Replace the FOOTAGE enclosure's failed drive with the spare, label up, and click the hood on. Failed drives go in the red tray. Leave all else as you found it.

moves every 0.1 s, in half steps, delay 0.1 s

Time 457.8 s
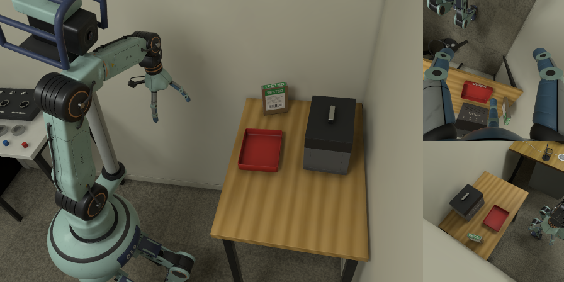C546 R429704491500600499537501593142t500418647i571541647m429541647e391625415

hold
R500496500
R500486500e498486501
R500472500e496470501
R500460500e496460501
R502452499e496460501
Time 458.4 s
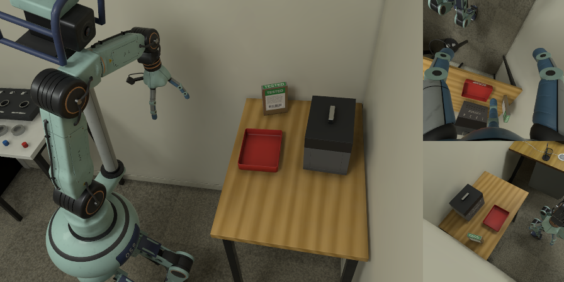C546 R429698491500600499537501593142t500418647i571541647m429541647e391620416

R502450499e496460499
R500454500e496460501
R500460500e498460501
R500462500e498460501
R502460499e498458501
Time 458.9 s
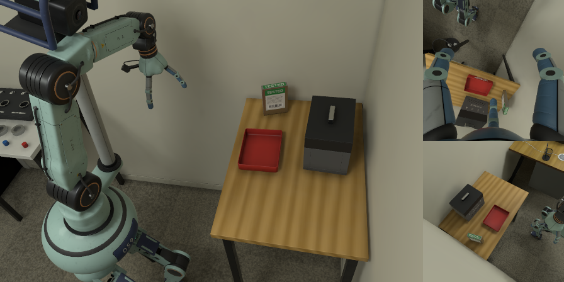C546 R429686491500600499537501593142t500418647i571541647m429541647e390609416

R502456499e498456501
R500458500e499456503
R500460500499500498500e499456503
R500462500e499454503
R500462500e499452503
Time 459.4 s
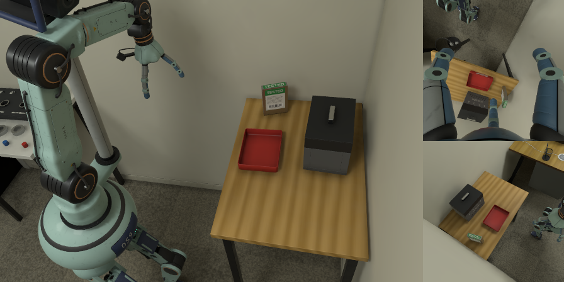C546 R429675491501600499537501593142t500418647i571541647m429541647e389597416

R500466500e499452504
R500478500501500502500e499458504
hold
R498500501
hold
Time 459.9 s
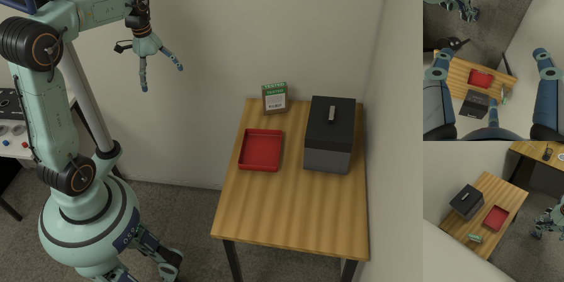C546 R430670491500600499537501593142t500418647i571541647m429541647e389589417

hold
hold
hold
B501502500
B503507500
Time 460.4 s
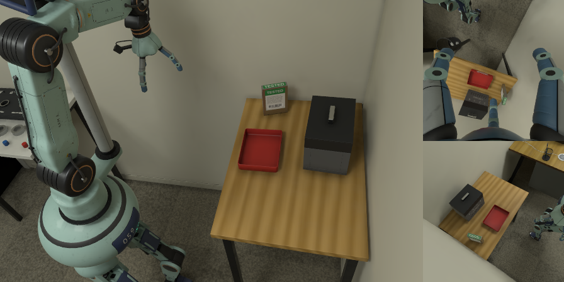C546 R429670491500600499537501593142t500418647i571541647m429541647e389589417

B505512500
B508517500
B510521500
B511525500
R501500502 B512527500
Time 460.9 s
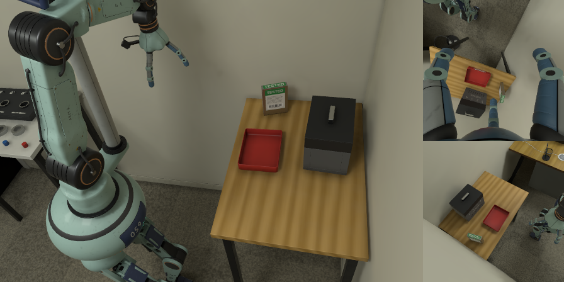C546 R437670498500600499537501593142t500418647i571541647m429541647e397589424

B514530500
B515533500
B516535500
B516537500
B517537500
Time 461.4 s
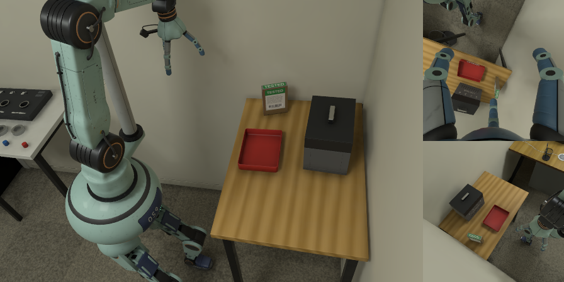C546 R451670513500600499537501593142t500418647i571541647m429541647e411589438

B517537500
B516536501
B515535501
B515533500
B514531500
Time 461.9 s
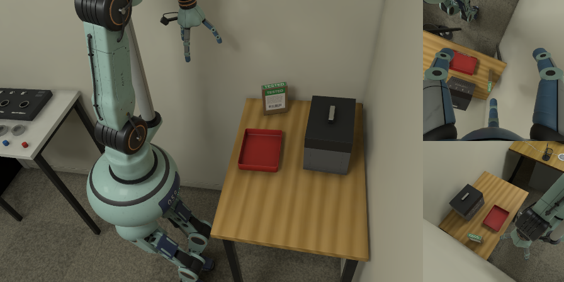C546 R467670528500600499537501593142t500418647i571541647m429541647e427589453

B513528500
B511525500
B509520500
B507516500
B505511500
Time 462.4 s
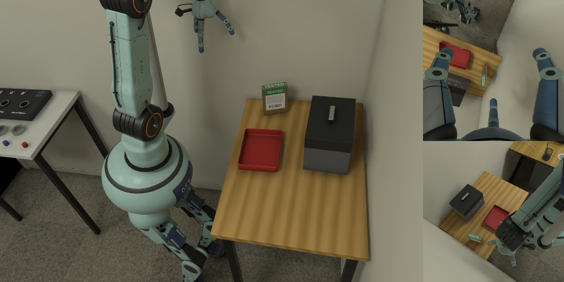C546 R476670537500600499537501593142t500418647i571541647m429541647e436589462

B503507500
hold
hold
hold
hold
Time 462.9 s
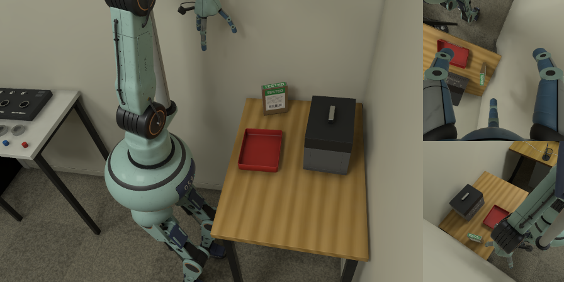C546 R478670538500600499537501593142t500418647i571541647m429541647e438589464

hold
hold
hold
R515504493500506500500t500502500i498499500m502499500
R534510482500512500500t500512500i490494500m510494500
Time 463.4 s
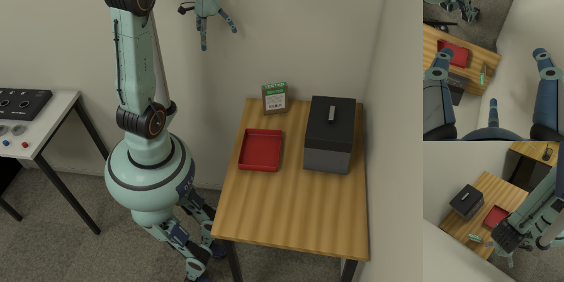C546 R479670538500600499539501592142t500419647i570540647m430540647e439589464

R560520470500522500500i490494500m510494500
R581526459500530500500t500510499i491495499m509495499
R594530452500534500500t500507499i491495499m509495499
R596530452499534498500t500505500i490495500m510495500
R595530450499536498500t500505500i489494500m511494500
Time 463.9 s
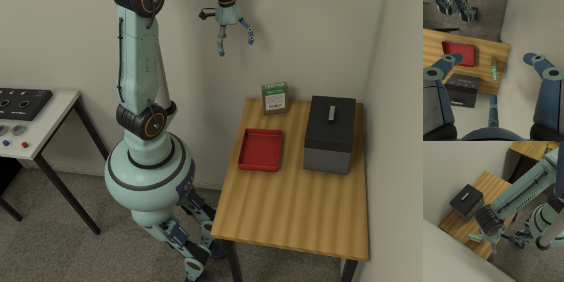C546 R500677527499600499562501579110t500435646i554531646m446531646e445591465

R594530448499536498500t500506500i489494500m511494500
R592532447499536498500t500508500i490494500m510494500
R593532442499538498500t500509500i490494500m510494500
R592532440499538498500t500509500i490494500m510494500
R589532439499538496500t500509500i490494500m510494500
